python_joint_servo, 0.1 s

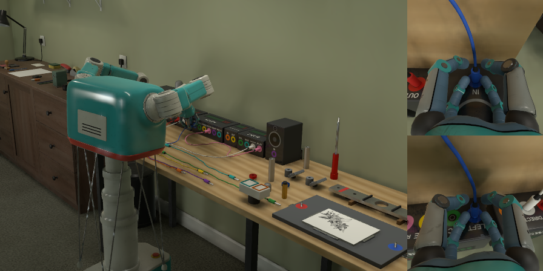R joints 100 9 -96 60 84 -59 42, 572 70 799, 38 9 -92, 75 55 36, 30, tips 0 -22 123, 21 0 123, 0 21 123, -21 0 123. L joints 84 67 -93 77 95 -53 -25, 607 400 800, 31 -4 -95, -58 79 -21, 29, tips 0 21 123, 21 0 123, 0 -21 123, -22 0 124. Torso joints 338. Base. Camera -1397 -1715 1611, 72 62 -31, 65 -76 0
right.servo_j([1.751, 0.160, -1.676, 1.045, 1.463, -1.037, 0.733])
right.gripper.move(0.030)
right.move_thumb(0.000, -0.022, 0.123)
right.move_index(0.021, 0.000, 0.123)
right.move_middle(0.000, 0.021, 0.123)
right.move_ring(-0.021, 0.000, 0.123)
left.servo_j([1.468, 1.173, -1.628, 1.343, 1.664, -0.931, -0.433])
left.gripper.move(0.029)
left.move_thumb(0.000, 0.021, 0.123)
left.move_index(0.021, 0.000, 0.123)
left.move_middle(0.000, -0.021, 0.123)
left.move_ring(-0.022, 0.000, 0.124)
torso.move(0.338)
base.move(0.000, 0.000, 0.000)

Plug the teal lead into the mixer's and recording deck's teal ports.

right.servo_j([1.754, 0.163, -1.677, 1.057, 1.460, -1.038, 0.743])
right.gripper.move(0.028)
right.move_thumb(0.000, -0.021, 0.123)
left.servo_j([1.470, 1.180, -1.628, 1.356, 1.661, -0.932, -0.427])
left.gripper.move(0.028)
left.move_index(0.021, 0.000, 0.124)
left.move_ring(-0.021, 0.000, 0.124)
